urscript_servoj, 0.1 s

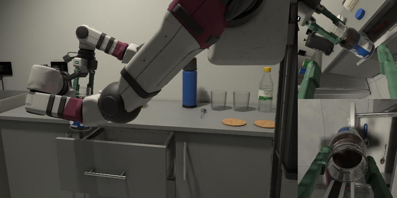R joints 55 13 64 23 -108 -150, 595 -226 973, 12 13 -98, -28 -95 -16, 58. L joints 40 -1 55 -111 66 -122, 556 -73 994, 24 -90 -35, -76 5 -65, 100. Torso joints 803. Camera 81 683 1157, 26 -94 -21, -96 -26 -2
servoj([0.9538, 0.2302, 1.1114, 0.4043, -1.8857, -2.6169]) # right
rq_move(107) # right
servoj([0.6938, -0.0104, 0.9547, -1.9300, 1.1574, -2.1261]) # left
rq_move(0) # left
set_torso([0.803])

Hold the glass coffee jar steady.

servoj([1.0382, 0.1289, 1.0065, 0.3427, -1.8591, -2.6167]) # right
rq_move(132) # right
servoj([0.5472, -0.0074, 1.0358, -1.8171, 1.0503, -2.0711]) # left
